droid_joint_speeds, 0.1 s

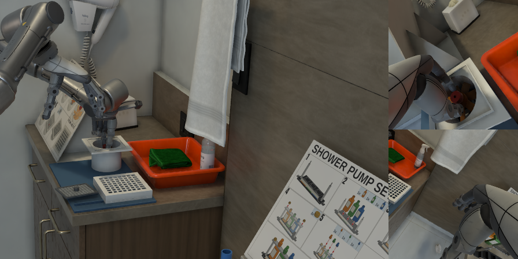R joints 59 76 -23 114 -105 95 -135, 553 -294 362, 0 0 -100, 100 0 0, 104, tips 9 -10 133, 25 112 135, 7 113 135, -11 113 131. L joints 82 27 -91 63 75 -102 148, 754 194 88, 0 0 -100, 8 -100 0, 17, tips 15 -27 134, 17 -74 136, 7 -47 78, -11 -43 71. Torso joints 714. Base. Camera 292 -1726 818, 35 88 -32, 93 -35 6

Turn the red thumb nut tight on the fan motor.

[-0.01, 0.00, 0.00, 0.00, 0.00, -0.01, -0.01, 0.00, 0.000, 0.000, 0.000, 0.000, 0.000, 0.000, 0.000, 0.000, 0.000, 0.000, 0.000, 0.000, -0.01, -0.20, 0.09, -0.47, 0.15, -0.18, 0.18, 0.86, 0.007, -0.022, 0.009, 0.001, 0.028, -0.001, 0.002, 0.001, 0.011, 0.000, 0.000, 0.000, 0.000, 0.000, 0.000, 0.00]
